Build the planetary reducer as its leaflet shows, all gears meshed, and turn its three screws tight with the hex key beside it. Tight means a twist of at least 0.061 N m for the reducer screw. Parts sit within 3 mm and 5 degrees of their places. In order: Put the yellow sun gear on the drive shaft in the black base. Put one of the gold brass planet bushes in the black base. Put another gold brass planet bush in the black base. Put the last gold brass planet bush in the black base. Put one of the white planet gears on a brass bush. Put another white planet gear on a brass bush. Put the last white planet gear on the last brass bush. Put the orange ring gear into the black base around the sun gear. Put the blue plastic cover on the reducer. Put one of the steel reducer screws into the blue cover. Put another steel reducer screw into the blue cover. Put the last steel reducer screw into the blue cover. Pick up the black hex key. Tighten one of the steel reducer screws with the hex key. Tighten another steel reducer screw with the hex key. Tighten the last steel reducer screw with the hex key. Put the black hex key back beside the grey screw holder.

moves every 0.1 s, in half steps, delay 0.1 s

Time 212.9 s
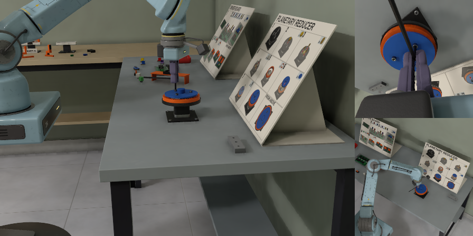C517 R497565543500600501532499595004e446488600

hold
hold
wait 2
R500500500500496500500
R501500498500474500500
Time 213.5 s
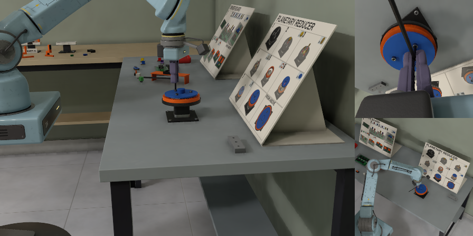C517 R497565543500600501530500595004e446487600

R501498498500452500500
R501494498500462500500
R500488500500482500500
R501482498501470498500
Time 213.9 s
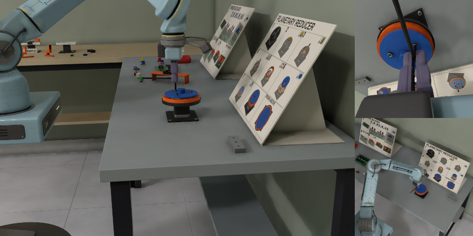C517 R497564543500600501507499600004e444483597

R503480495505444496500
R506484483509416496500
R508486467513398498500
R513488452513392501500
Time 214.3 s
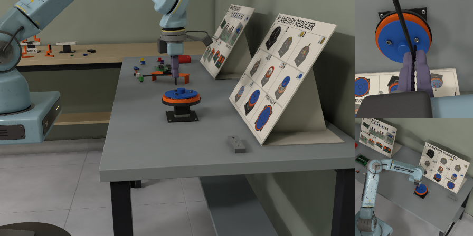C517 R498560541500600506458495591004e443474584

R514490443512392503500
R513494440511392505500
R512498437510390506500
R513500433508390510500
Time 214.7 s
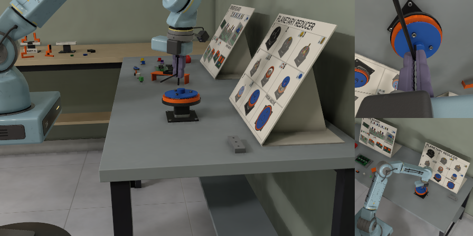C517 R501559526488599512403486519004e447473562

R513504433507390511500e528530438
R513506433503388514500
R514508431501388514500
R515508429499388513500
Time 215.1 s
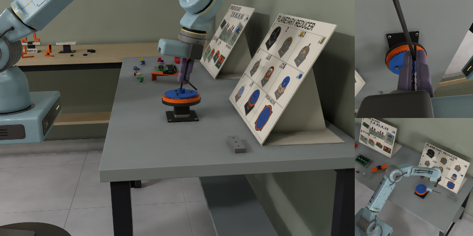C517 R503559513474597501417478449004e452480549

R517512429495388511500
R518514431491390511500
R520518433489388510500
R522522434487386506500
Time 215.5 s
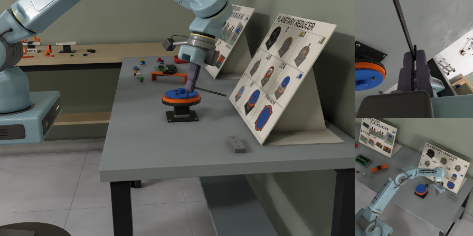C517 R507562497475593475486471406004e453482544

R522524436486388503500
R524528442486390501500
R523534446485390498500
R520540456487394494500
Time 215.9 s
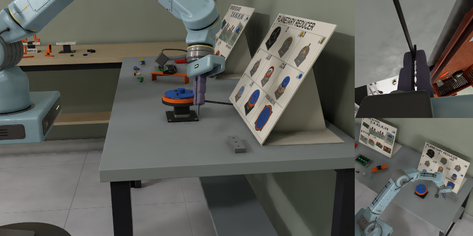C517 R513569482507589455568462437004e449478537

R520544467490398494500
R515546479491402492500
R511546490495410490500
R507538500496428491500
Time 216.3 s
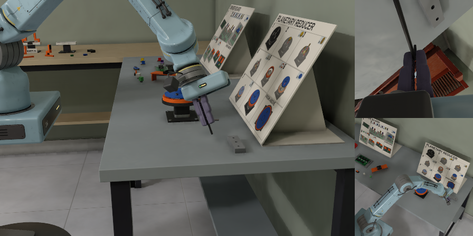C517 R516578477538585464590457494004e442478519

R502528504500450493500
R500518507500472496500
R499512502501490498514
R500508504501496498512
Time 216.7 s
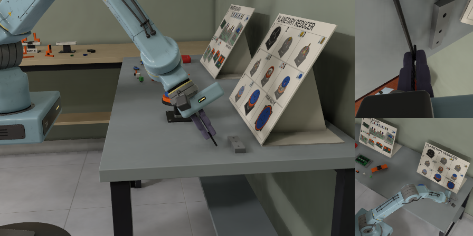C517 R517583477551583478585453524004e438481508

hold
hold
hold
R496504500
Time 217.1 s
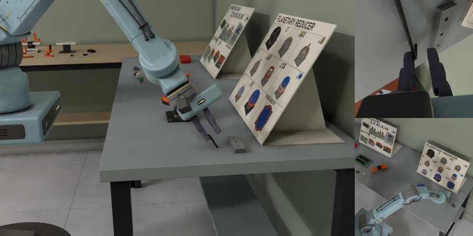C517 R517584477552583479585453524018e438481508

R488510497
R484512495
R484510495
R486506496
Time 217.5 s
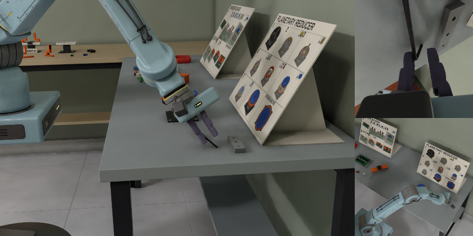C517 R514586476552583479585453524018e438481508

R484502495
R483500494
R483500494
R486494496
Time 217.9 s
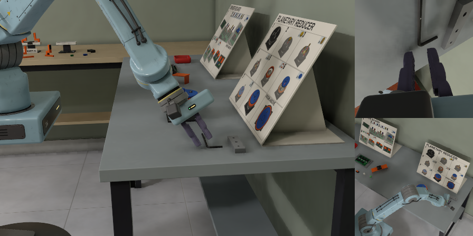C517 R511586475552583479585453524018e437480508

R488482497
R491482499
R497490498
hold
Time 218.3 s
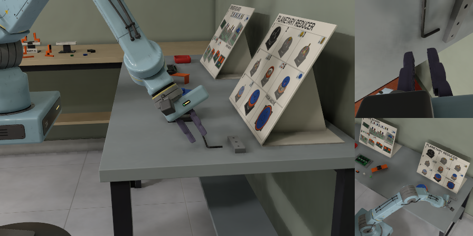C517 R509583475552583479585453524018e434478508

hold
R501498503
R499486502
R500472500501502503512
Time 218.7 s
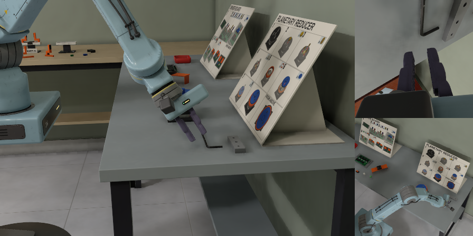C517 R509581475552583479585453524018e433477507

R497466498504510512500
R497464498510516522500e471494475
R496460500514518527500e484496488
R495460501515520530500e499498502
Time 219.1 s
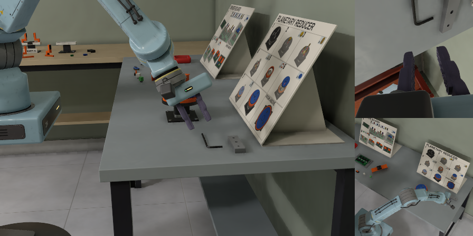C517 R508573475535592480594467510030e428475504

R493458503518522532500e513502513
R493456503524526533500e525508520
R492454505526526534500e533514522
R494460506522522530500e529518513
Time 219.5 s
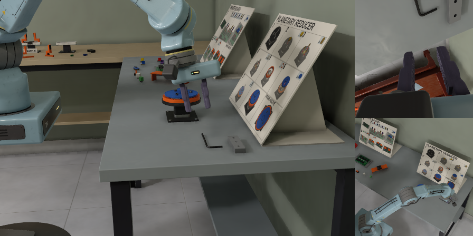C517 R506564475511599491599488491030e433476508

R497464505520520524500e524522503
R496480502512512514500
R497494501504504505500
hold
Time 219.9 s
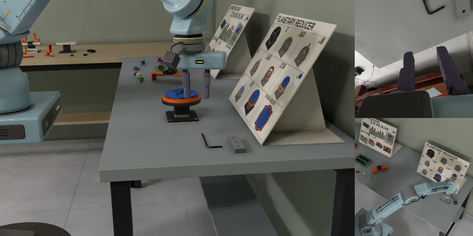C517 R506559476500600500598500481030e436479508

hold
hold
hold
hold
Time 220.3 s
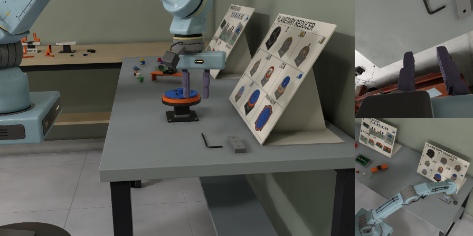C517 R506559476500600500598500481030e436479508

hold
hold
hold
